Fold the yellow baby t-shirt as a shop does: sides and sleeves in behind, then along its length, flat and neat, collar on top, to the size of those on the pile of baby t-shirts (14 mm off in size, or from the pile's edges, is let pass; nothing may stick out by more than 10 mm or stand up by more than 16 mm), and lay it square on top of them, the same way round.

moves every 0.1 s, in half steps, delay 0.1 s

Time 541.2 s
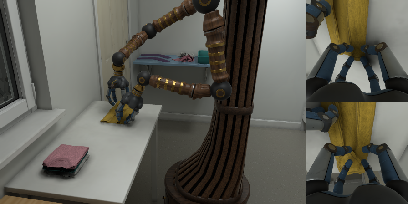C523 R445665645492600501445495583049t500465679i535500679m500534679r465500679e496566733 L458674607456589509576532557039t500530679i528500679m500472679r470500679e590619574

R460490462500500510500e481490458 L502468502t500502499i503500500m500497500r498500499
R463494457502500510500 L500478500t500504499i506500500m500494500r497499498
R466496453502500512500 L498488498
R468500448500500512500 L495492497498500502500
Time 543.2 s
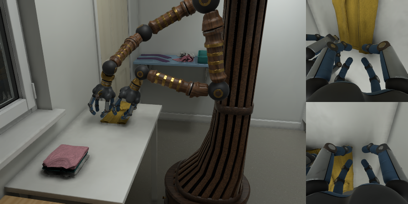C523 R423666611472596504447482583049t500465679i535500679m500534679r465500679e489563695 L455665605454588508575534557049t500534679i534500679m500466679r465500678e587620574

R500504498t500499500i502500500m500502499r499500499 L500504498t500502500i502500500m500498500r499500500
R497510494 L499510492
R499516494t500499500i501500500r499500500 L499518494
R502520500m500501500 L502522498
R502522502 L502522502
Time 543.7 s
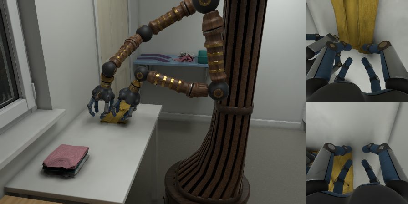C523 R422669610473596504447482583052t500464679i536500679m500536678r464500678e489564693 L454667603454588508575534557053t500536679i536500679m500464679r464500678e587620574

R504522501 L502522502
R504520501 L504520501
R502514502e501502492 L502516502
R500508502 L502510502
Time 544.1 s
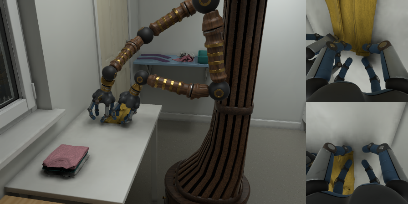C523 R422674610473596504447482583052t500464679i536500679m500536678r464500679e491567691 L454673603454588508575534557053t500536679i536500679m500464679r464500678e588620574

R500506502 L502506502
R502504502
Lt500501501
Rr498500501
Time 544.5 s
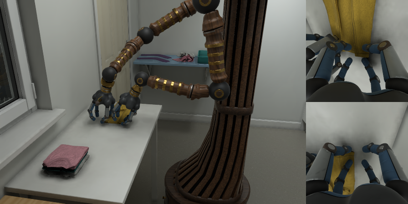C523 R422675610473596504447482583052t500464679i536500679m500536678r466500678e491567690 L454674604454588508575534557052t500535678i536500679m500464679r464500678e588620574

Rr497500501
Lt500503501
Rr496500501
Rr496500502 Lt500503502
L502502500t500503502
Rr496499502 Lt500504502
L502504498504500499500
Rt500502500i498500500m500498500r499499501 L500504498506500499500t500500501i498500500m500502500r502500500
R505502503t500503499i495500498m500496499r503500499 L502504500504500499500t500496499i493500498m500507498r506500498
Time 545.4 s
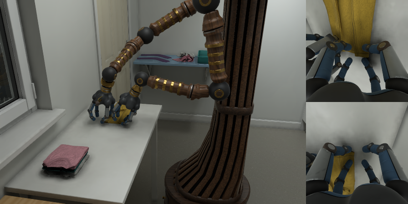C523 R422675610473596504447482583052t500464679i536500679m500536678r465500678e491567690 L454674603454588510575533557052t500535679i536500679m500464679r464500678e588620574

R507502505t500509497i487500495m500488496r511500496 L504504501t500490496i485500494m500515494r514500494
R507502505t500513494i481500491m500481491r518500492 L507504503500500502500t500486494i480500491m500520491r520500491
R507502505t500512495i483500493m500483492r516500493 L507502505
R507500505r511500496 L507500505r509500497
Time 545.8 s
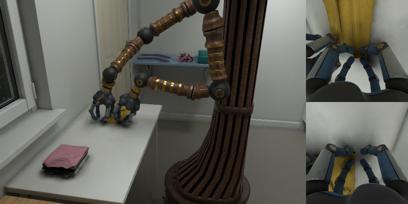C523 R423676610473596504447482583031t500473676i524500674m500525674r475500674e491567691 L455675604455588512575531558027t500524675i522500673m500478673r477500673e589620574

R507498505t500504499m500496499 L507498505500500500500t500497499i496500499m500504499
R507498505t500503500i497500500m500497501r503500500 L507500505t500497500r503500500
R507498503t500503500m500498501r503500500 L507500505i498500500m500502500
R507500503t500503500i497500500m500497500 L507500505t500497500i497500500m500503500r503500499
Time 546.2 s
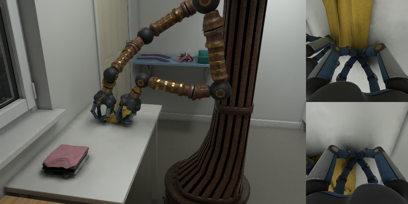C523 R424676611472596504447482583014t500481673i514500670m500515670r486501670e491568692 L456675604454588512575531558012t500518673i514500670m500486670r486500671e590620574

R507500505t500504499i497500499m500496499r504499499 L505500505502500500500i497500500m500504500r504500499
R509500505i496500499r504499499 L505500505t500497499i496500499m500504499
R507498505t500504499m500496498r505499498 L507500503t500497499i496500499m500504498r505500498
R507500505i496500499m500496498 L507500505t500496499m500505498
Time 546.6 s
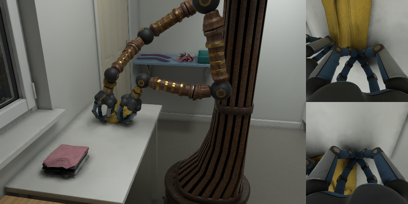C523 R425676612472596504447482583009t500484673i511500670m500512671r488500671e491568693 L456676605455588513575530558009t500516673i512500671m500488671r487500671e590619574

R507500505t500504499m500495498r505500498 L507502505502500500500i497500499r505501498
R507500505498500500500i496501498r506500498 Lt500496499i496500499m499505498r506501498
R507498505t500504498i495501498m500495498 L507500503t500496498i496499498m499506497
Rt500505498m500494497r507499497 L505500503t500495498i495499498r507501497
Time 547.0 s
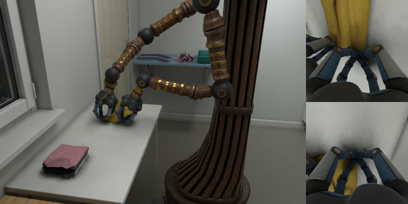C523 R426677613472596503447482583007t500485674i510499671m500512671r488501672e492569695 L457676606455588513575530559007t500515674i510501671m501488672r488499672e591619574

Ri495501498 Lm499506497
Ri495501498m500493497 Lt500495498
Rt500506497i494501497r508499496 Lt500494497i495499497m499507497r508501496
hold
Rm500492496 Li494499497
Rt500506497
Lt500494497m500507496r509502496
Ri494501497r509499496 Lm500508496
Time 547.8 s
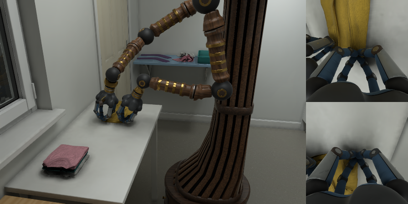C523 R426677613472596503447482583006t500485675i509498672m500511673r489501673e492569696 L458676606455588513575530559006t500514675i509501672m501489673r488499673e591619574

Rt500507496
Rr509499495 Lt500493497i494499497
Rm500491495
Ri494502497 Li493498496m499509495r510501494
Rr509499495 Lt500492496i492498496
Lr511502494
Lm499510495
hold
Ri494502496 Lt500492495i492499495
L502498502r512502494
R502494502 L502494502
R503486504 L503488504
R503482504 L503482504498500500500m499510494
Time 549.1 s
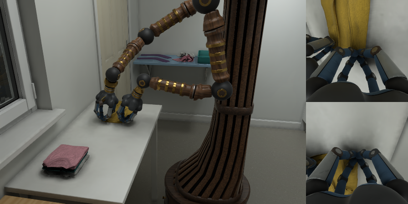C523 R426676613472596503447482583006t500486675i508498672m500511673r489501673e492569696 L458676606455588513575530559004t500513676i509502673m501490674r488498674e591619574

R503480504 L503480504496500501500
R503480506e493488507 L503478506t500491495
R503478506 L503478506496500503500
R503476506 L503478506r512502493
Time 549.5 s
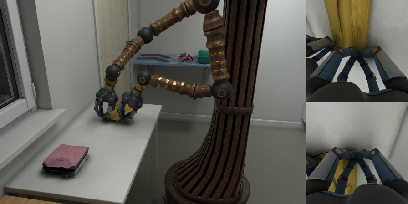C523 R427673613472596503447482583006t500486675i508498672m500511673r489501673e491567698 L458672607455588512575531558004t500513676i509502673m501490674r488498675e591619574

R503476508498500500500 L503476508496500501500i491498495
R504474510 L502474510494500501500
R504474512 L504472514494500501500
R504472514498500500500 L504468515494500501500m499511494
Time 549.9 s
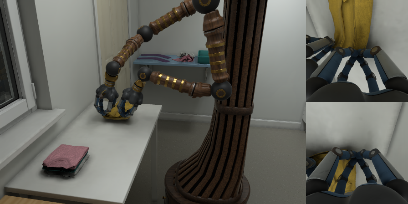C523 R427668615472596502448483583006t500486675i508498672m500511673r489501673e490566702 L458667608454588509575533557004t500513676i509502673m501490674r488498675e591619574

R504468515496500501500e494486529 L504468515494500501500
R505466519496500501500 L505468519494500501500
R505468521496500501500 L505470521494500501500
R504480514 L504482514
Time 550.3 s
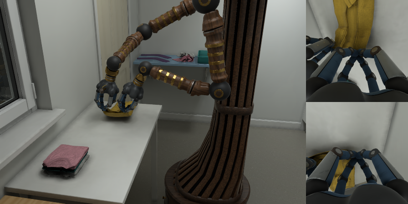C523 R427661618471596500447484584006t500486675i508498672m500511673r489501673e489563709 L459660611453588505575536555004t500513676i509502673m501490674r488498675e589620574

L503492506
hold
hold
hold
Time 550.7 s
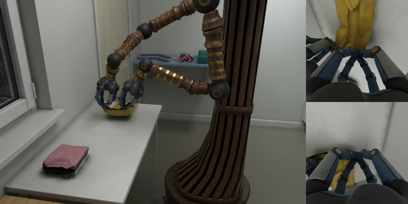C523 R427659619471596499447485584006t500486675i508498672m500511673r489501673e489563712 L459658613453588504575537555004t500513676i509502673m501490674r488498675e588620575

hold
R506484513498500500500 L504484512496500501500
R508470525494500501500 L508470523494500501500
R507468531492500501500e504490550 L507466529492500503500
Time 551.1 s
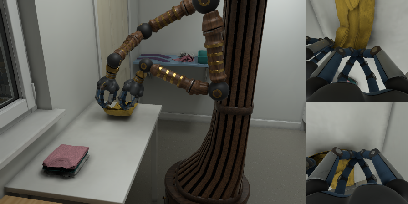C523 R428658620472596499447486584006t500486675i508498672m500511673r489501673e489563713 L459657613453588503575538555004t500513676i509502673m500490674r488498675e587620575

R507472531492500501500 L509472533492500501500
R507472533494500501500 L509474533490500502500
R510474537492500501500 L510474537490500502500
R511476541490500502500 L510476539490500502500
